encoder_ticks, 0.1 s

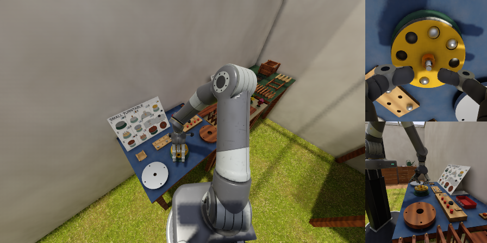R joints 11 40 33 122 -51 36 -131, 479 137 897, -2 0 -100, -100 9 2, 31, tips 0 -29 157, 30 123 158, 0 26 160, -30 120 161. Torso joints 837. Base. Camera 18 150 1703, 66 -6 -75, -9 -100 0
2173,2503,2423,3433,1470,2459,555,31,0,-29,157,30,123,158,0,26,160,-30,120,161,837,0,0,2048

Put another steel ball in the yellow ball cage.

2121,2539,2437,3362,1476,2518,546,32,0,-29,158,30,124,157,0,26,160,-30,125,156,837,0,0,2048
